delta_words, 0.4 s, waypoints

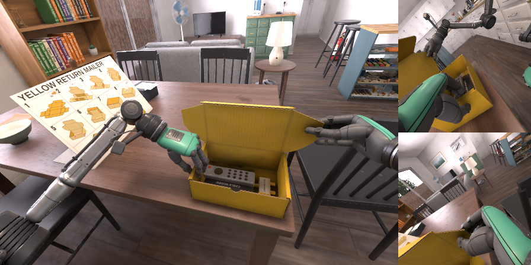R 244 263 342, -80 29 53, 56 5 82, 3, tips 15 36 124, 21 54 126, 4 54 126, -13 58 121, -28 54 110. L -43 374 324, 24 97 -7, -92 25 29, 3, tips 14 -39 123, 20 -57 125, 5 -57 125, -10 -43 56, -22 -41 51. Base. Head 18 22. Camera 1188, -5 60 80, 100 8 0

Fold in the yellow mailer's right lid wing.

R left 8 down 1 near 6 tipnear 3 cw 11 tipleft 1 close 3t502518493i499490496m500493497r501499500l501495500 L right 1 down 13 away 1 tipnear 1 close 3t506466481i499520491m499519490r500500500l500500500 B500500500
